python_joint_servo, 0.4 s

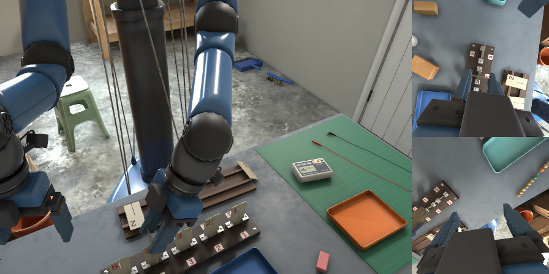R joints 9 33 77 0 -109 6, 619 -304 965, 2 0 -100, -26 -97 0, 94. L joints -22 47 40 26 -72 -63, 662 -116 924, 9 -49 -87, -98 -19 0, 35. Torso joints 731. Camera 1000 -131 1436, -73 24 -64, 31 95 1
right.servo_j([0.164, 0.584, 1.341, 0.001, -1.902, 0.101])
right.gripper.move(0.094)
left.servo_j([-0.379, 0.814, 0.701, 0.458, -1.251, -1.092])
left.gripper.move(0.035)
torso.move(0.731)

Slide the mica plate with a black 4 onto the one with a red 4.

left.servo_j([-0.379, 0.818, 0.679, 0.459, -1.234, -1.099])
left.gripper.move(0.026)
